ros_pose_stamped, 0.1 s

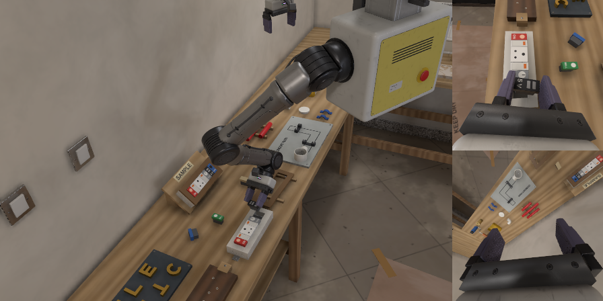R 444 68 630, 0 0 -100, 0 100 0, 94. L 182 382 105, -37 71 -60, 92 39 -10, 44. Base. Camera -789 943 1208, 72 -35 -60, -49 -86 -9
right_pose: {position: {x: 0.4435, y: 0.0678, z: 0.6299}, orientation: {x: 0.000, y: -1.000, z: 0.000, w: 0.000}}
right_gripper: {position: 0.0940}
left_pose: {position: {x: 0.1819, y: 0.3822, z: 0.1050}, orientation: {x: -0.513, y: -0.733, z: -0.207, w: 0.396}}
left_gripper: {position: 0.0435}
base: {forward: 0.0000, left: 0.0000, turn_left: 0.000}

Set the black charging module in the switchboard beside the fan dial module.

right_pose: {position: {x: 0.4437, y: 0.0678, z: 0.6299}, orientation: {x: 0.000, y: -1.000, z: 0.000, w: 0.000}}
left_pose: {position: {x: 0.1713, y: 0.3805, z: 0.1011}, orientation: {x: -0.455, y: -0.732, z: -0.243, w: 0.445}}
left_gripper: {position: 0.0325}
